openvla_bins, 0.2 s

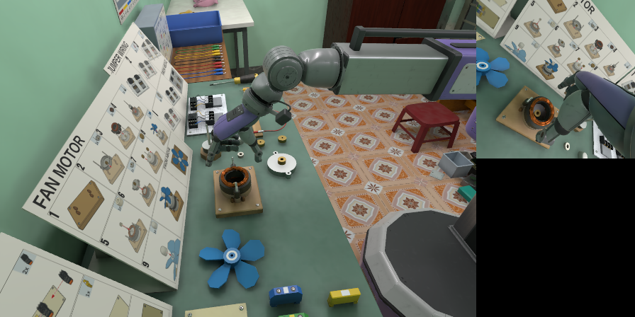R -12 4 655, 7 76 65, -99 12 -3, 66, tips 15 -10 122, 16 103 119, 6 39 90, -9 34 85, -19 34 76. Base. Camera 538, -7 -76 -65

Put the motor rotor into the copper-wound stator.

128 128 128 128 128 128 176 128 129 128 128 127 128 128 128 127 128 127 125 129 128 128 128 128 128
